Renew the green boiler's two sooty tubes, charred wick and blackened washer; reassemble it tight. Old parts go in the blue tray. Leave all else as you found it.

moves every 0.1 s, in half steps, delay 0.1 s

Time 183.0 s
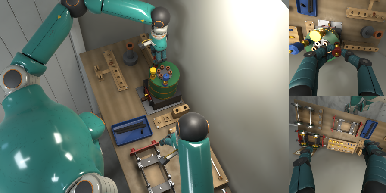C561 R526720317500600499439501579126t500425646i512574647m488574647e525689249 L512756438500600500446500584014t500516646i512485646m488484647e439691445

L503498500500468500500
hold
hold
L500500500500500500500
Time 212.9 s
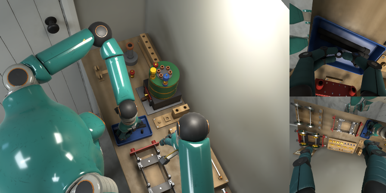C561 R527720317500600499439501579126t500425646i512574647m488574647e525690249 L484814377500600500577500564011t500519630i512492631m488489631e458720436

Lt500501500m500499500
Lt500503500i500498500m500498500
Lt500504500i500497500m500496500
Lt500508500i500486500m500489500
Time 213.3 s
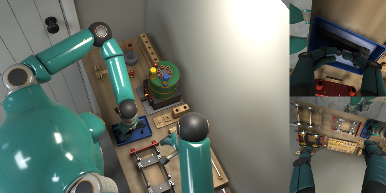C561 R527720317500600499439501579126t500425646i512574647m488574647e525689249 L484814377500600500577500564013t500520630i512491631m488488631e458720436

Lt500504500
hold
Lt500499500
hold
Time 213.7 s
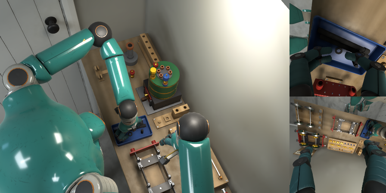C561 R527720317500600499439501579126t500425646i512574647m488574647e525689249 L484814377500600500577500564030t500525630i512479631m488478631e458720436

hold
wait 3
L500472500
L501444502
L499432506e485448509
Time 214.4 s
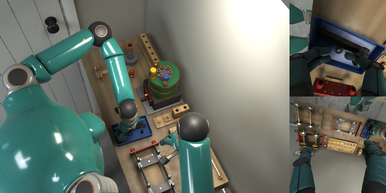C561 R527720318500600499439501579126t500425646i512574647m488574647e525690249 L484811377500600500577500564030t500524630i512477631m488477631e457719437

L494436515e478450514
L489452539501498502500e463462531
L483476566e450478546
L475488592500496503500e433484557
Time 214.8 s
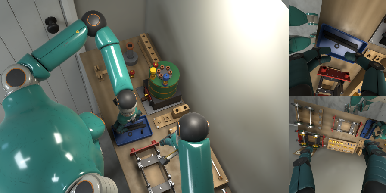C561 R527720317500600499439501579126t500425646i512574647m488574647e525689249 L483798381500600501577500564030t500524630i512477631m488477631e452709441

L469494610501496504500
L466494617504496505500
L468496618504496505500
L466496620502496503500
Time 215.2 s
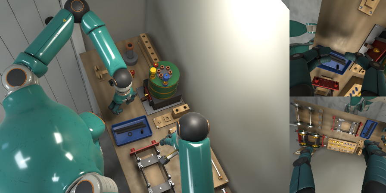C561 R527720318500600499439501579126t500425646i512574647m488574647e525689249 L477796404498600501575501566030t500524630i512477631m488477631e435706454

L466494620502496503500e412488533
L465496618504498505500
L468500618504498505500
L469508617
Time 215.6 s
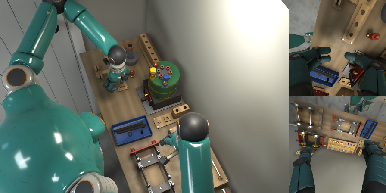C561 R527720318500600499439501579126t500425646i512574647m488574647e525689249 L471795427496600502573501568030t500524630i512477631m488477631e415704462

L469514617501498502500
L472520608
L477522594e468508504
L481520577
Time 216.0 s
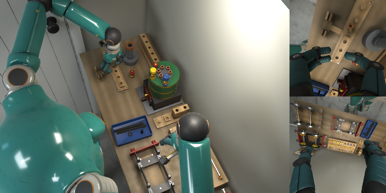C561 R527720318500600499439501579126t500425646i512574647m488574647e525689249 L464797452494600503572502569030t500524630i512477631m488477631e401707465

L485518559
L489524541
L493528530
L497534515
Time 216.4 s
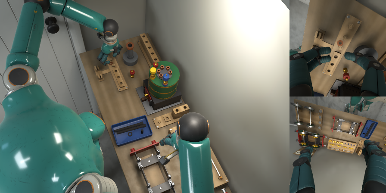C561 R527720317500600499439501579126t500425646i512574647m488574647e525689249 L460803469494600503572502569030t500524630i512477631m488477631e398709465

L501534504
L500522500
hold
hold
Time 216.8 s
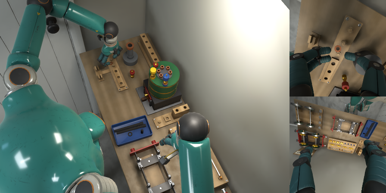C561 R527720318500600499439501579126t500425646i512574647m488574647e525689249 L460809471494600504572502569030t500524630i512477631m488477631e400713466

hold
hold
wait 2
L498516501493522498500
L498532504486540495500
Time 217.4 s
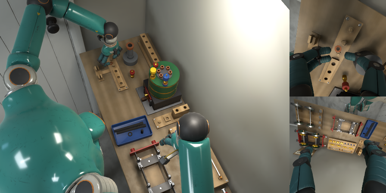C561 R527720317500600499439501579126t500425646i512574647m488574647e525689249 L460809471495600503574502568030t500524630i512477631m488477631e399713466

L498534504489530496500
L498524501496514498500
L499512498
L500504500
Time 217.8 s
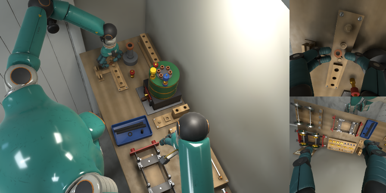C561 R527720318500600499439501579126t500425646i512574647m488574647e525689249 L459816471497600498585504552030t500524630i512477631m488477631e399717466

hold
hold
hold
L500504500
L500510500
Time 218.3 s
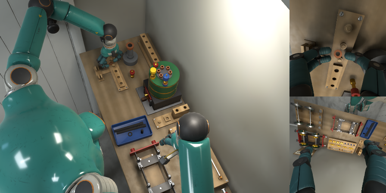C561 R527720317500600499439501579126t500425646i512574647m488574647e525689249 L459816472497600498585504552030t500524630i512477631m488477631e399717466

L499512498
L500510500
L500500500
hold
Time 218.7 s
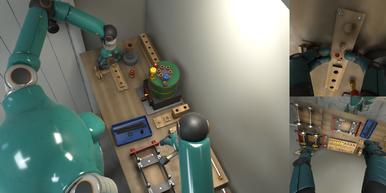C561 R527720317500600499439501579126t500425646i512574647m488574647e525689249 L460817472497600498585503552029t500523629i512477631m488477631e400718466

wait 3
Lt500501501
L499500498t500494501i500505500m500505500
Lt500494500
Li500505500m500505500
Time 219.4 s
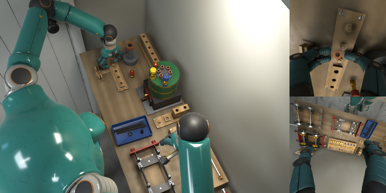C561 R527720317500600499439501579126t500425646i512574647m488574647e525689249 L459817471497600498585503552028t500523630i512478631m488478631e400718466

Li500505500m500505500
Lt500498500i500505500m500505500
Lt500498500i500505500m500505500
Lt500497500i500505500m500505500
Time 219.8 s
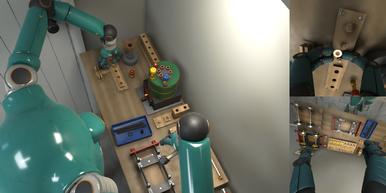C561 R527720317500600499439501579126t500425646i512574647m488574647e525689249 L459817471497600498585504552016t500518629i512484631m488484631e400718466

Lt500496500i500505500m500505500
Lt500501500i500501500m500501500
Lt500499498i500502498m500502498
Lt500497497i500503497
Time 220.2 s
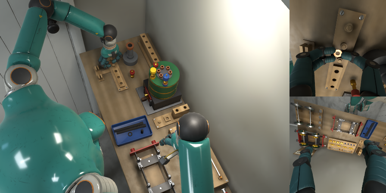C561 R527720317500600499439501579126t500425646i512574647m488574647e525689249 L459817471497600498585504552012t500516630i512487632m488488632e400718466

L501502502t500497498
L500502500t500496499i500504499m500503499
L500502500t500496499
hold
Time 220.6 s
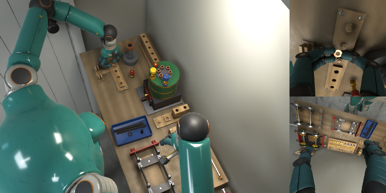C561 R527720317500600499439501579126t500425646i512574647m488574647e525689249 L459817471497600498585504552012t500517629i512487631m488488631e400718466

L500504500i500504498
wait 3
L498502501
hold
hold
L500494500
L500488500
L500480500
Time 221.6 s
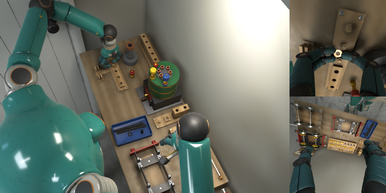C561 R527720317500600499439501579126t500425646i512574647m488574647e525689249 L459817471497600498585504552012t500517630i512488631m488488631e399718466

L500472500
L503450500
L508426497
L526410488
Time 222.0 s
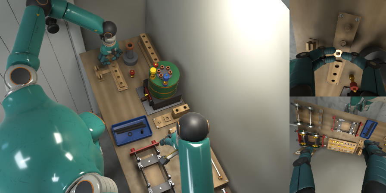C561 R527720318500600499439501579126t500425646i512574647m488574647e525689249 L459810472497600498585503552012t500517630i512488631m488488631e397714466

L546404477500500500500
L561404468
L570408463500502497500e544462489
L573412461
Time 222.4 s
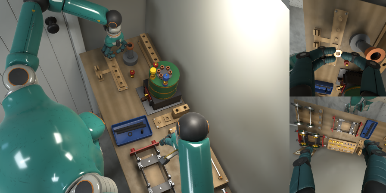C561 R526720317500600499439501579126t500425646i512574647m488574647e525689249 L468789467497600498585503552012t500517630i512488631m488488631e399706465

L573414461502502499500
L572412462
L573414461500502497500
L579426454
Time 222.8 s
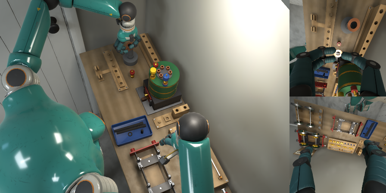C561 R527720317500600499439501579126t500425646i512574647m488574647e525689249 L484769458499600499586501551012t500517630i512488631m488488631e411699461

L584442448
L582466442e581484460
L574488443
L557500453502500499500
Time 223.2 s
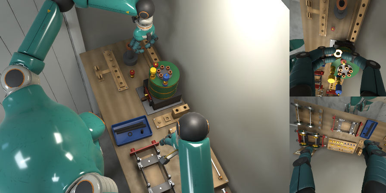C561 R527720318500600499439501579126t500425646i512574647m488574647e525689249 L501757447500600499587501550012t500517630i512488631m488488631e427695454

L542506465
L529518475
L519530485
L508536494
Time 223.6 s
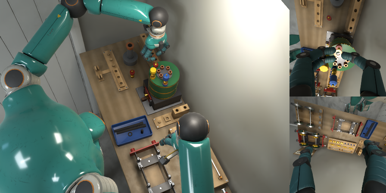C561 R527720317500600499439501579126t500425646i512574647m488574647e525689249 L511757439500600500587500550012t500517630i512488631m488488631e438696448

L502536499
L498522501
hold
L500500500
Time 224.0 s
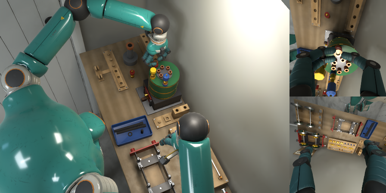C561 R527720318500600499439501579126t500425646i512574647m488574647e525689249 L512765438500600500587500550012t500517630i512488631m488488631e439699449

hold
hold
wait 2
L502504499
L503506498
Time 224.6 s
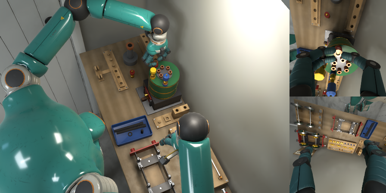C561 R527720317500600499439501579126t500425646i512574647m488574647e525689249 L512765438500600500587500550012t500517630i512488631m488488631e439699449

hold
hold
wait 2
L500506500
L500510500
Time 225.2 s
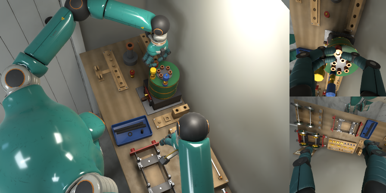C561 R527720317500600499439501579126t500425646i512574647m488574647e525689249 L513766438500600500587500550012t500517630i512488631m488488631e440699448

L500512500
L500510500
hold
L500502500t500497498i500503499m500501500
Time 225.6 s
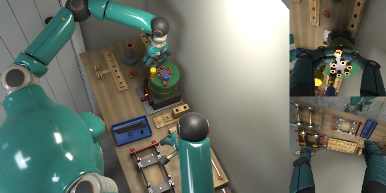C561 R527720318500600499439501579126t500425646i512574647m488574647e525689249 L513768438500600500587500550012t500517630i512488631m488488631e440700449

Lt500499500i500501500
Lt500501500i500499500m500499500
Lt500503500i500498500m500498500
Lt500504500i500496500m500496500
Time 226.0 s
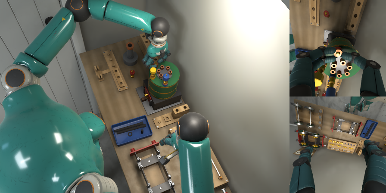C561 R527720317500600499439501579126t500425646i512574647m488574647e525689249 L513768438500600500587500550012t500517630i512487631m488488631e440700449

Lt500507500i500491500m500490500
Lt500504499
Li500494499
hold
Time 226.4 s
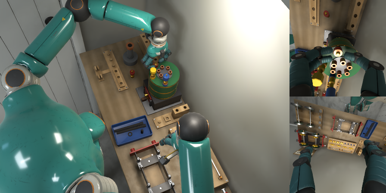C561 R527720317500600499439501579126t500425646i512574647m488574647e525689249 L513768438500600500587500550027t500523630i512479631m488479631e440700449

hold
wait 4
L500478500
L500454500
L500438500
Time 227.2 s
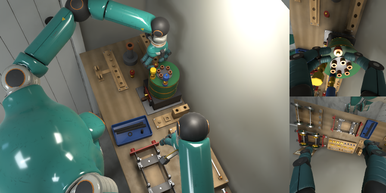C561 R527720318500600499439501579126t500425646i512574647m488574647e525689249 L513766438500600500587500550029t500523629i512478630m488478631e440700449

L498436501
L495438506
L491446512
L488458514
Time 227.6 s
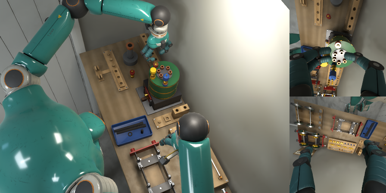C561 R527720317500600499439501579126t500425646i512574647m488574647e525689249 L512753438500600500587500550029t500523629i512478630m488478631e438694447

L487472515
L493486511
L498496504
hold
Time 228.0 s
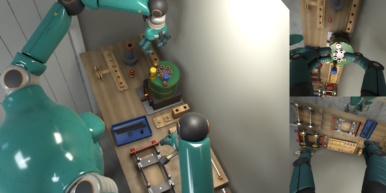C561 R526720318500600499439501579126t500425646i512574647m488574647e525689249 L510746441500600500587500550029t500523629i512478630m488478631e436691448

hold
Lt500502503i500498503m500498502
Lt500512511i500488511m500488510
Lt500529517i500469517m500469516
Lt500541513i500461513m500461513
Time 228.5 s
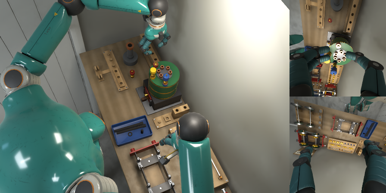C561 R527720317500600499439501579126t500425646i512574647m488574647e525689249 L510746441500600500587500550036t500527634i512474635m488474635e436691448

Lt500537505i500467505m500466505
Lt500524499m500481500
Li500488498m500488498
hold
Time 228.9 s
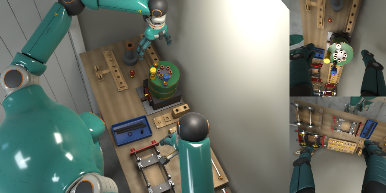C561 R527720317500600499439501579126t500425646i512574647m488574647e525689249 L510746441500600500587500550125t500573646i512431648m488431647e436691448

Li500496499
L485504497t500491500i500509500m500509500
L460510488t500487500i500512500m500513500e462488517
L433524486500492500500t500489500i500511500m500512500
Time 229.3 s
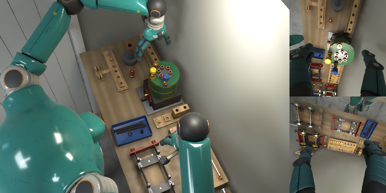C561 R527720317500600499439501579126t500425646i512574647m488574647e525689249 L508747440500600500587500550120t500570646i512432647m488432647e435691448

L415544488500474500500t500492499i500510499m500511499
L422570500500450500500t500494500i500511500m500512500
L451586518500424500500t500494500i500511500m500512500
L474594532500410500500t500494500i500512500m500513500
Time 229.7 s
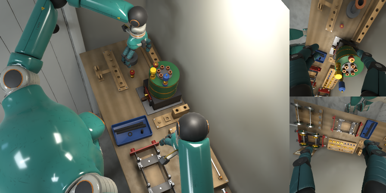C561 R526720317500600499439501579126t500425646i512574647m488574647e525689249 L491759439500600500570499572094t500558646i512446647m488448646e421691455

L485598537500406500500t500493500i500512500m500512500e494526512
L488594537500404500500t500492500i500512500m500512500
L488592537502404499500t500491500i500512500m500512500
L488588534502412499500t500491500i500512500m500512500
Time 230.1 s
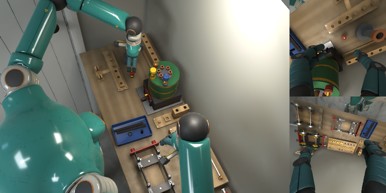C561 R527720317500600499439501579126t500425646i512574647m488574647e525689249 L488780447500600500505500600071t500550646i512460647m488462647e419697458

L490578530502424499500t500491500i500512500m500506500
L492562526502438499500t500491500i500505500m500505500
L493544518502454499500t500489500i500505500m500504500
L497526510500472500500t500488500
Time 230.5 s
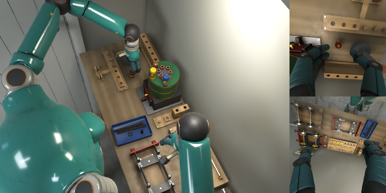C561 R527720318500600499439501579126t500425646i512574647m488574647e525689249 L486795454500600500453500588050t500539646i512472647m488471647e420704460

L498512504500488500500t500499500
Lt500496499i500505499m500505499
L500498500i500501500m500501500
Lt500493499i500503499m500502500
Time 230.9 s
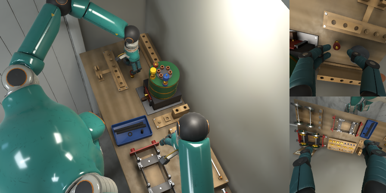C561 R527720317500600499439501579126t500425646i512574647m488574647e525689249 L486798454500600500445500584039t500532645i512476646m488475646e420706460

Lt500497500i500498500m500498500
Li500500499m500501500
Li500498500m500499500
Lm500499500
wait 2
L500522500
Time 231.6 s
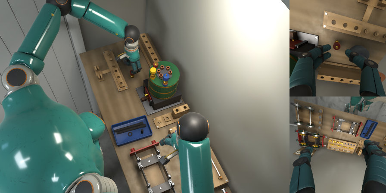C561 R527720317500600499439501579126t500425646i512574647m488574647e525689249 L486798454500600500446500584036t500528645i512475646m488475646e420706460

L500542500e514516499
L499548498
L502540499
L500524500
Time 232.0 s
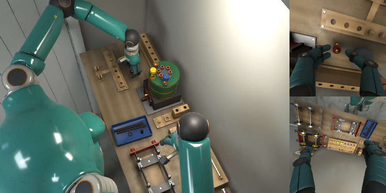C561 R527720318500600499439501579126t500425646i512574647m488574647e525689249 L486805454500600500446500584036t500528645i512475646m488474646e423709460

hold
hold
Lt500497500i500503500m500504500
Lt500496500i500504500
Lt500496500m500504500
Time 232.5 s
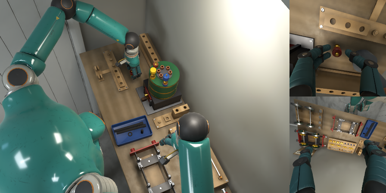C561 R527720317500600499439501579126t500425646i512574647m488574647e525689249 L486808454500600500446500584035t500527645i512475646m488475646e423711460

Lt500496500i500504500m500504500
Lt500496500i500504500m500504500
Lt500496500m500504500
Lt500496500i500504500m500504500
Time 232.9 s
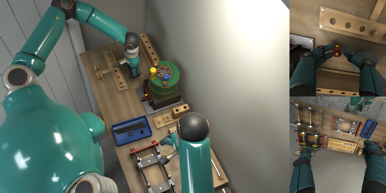C561 R527720317500600499439501579126t500425646i512574647m488574647e525689249 L486808454500600500446500584025t500522645i512480646m488480646e423711460

Lt500496500i500504500m500504500
Lt500496500m500504500
Lt500501500i500504500m500499500
Lt500496499i500502500m500503499
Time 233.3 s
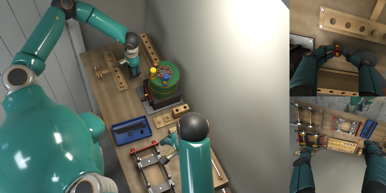C561 R527720317500600499439501579126t500425646i512574647m488574647e525689249 L486808454500600500446500584018t500518646i512484646m488483647e423711460

Lt500487495i500508497m500510496
Lt500479491i500513495m500516494
Lt500484493i500511495m500513495
Li500512495m500514495
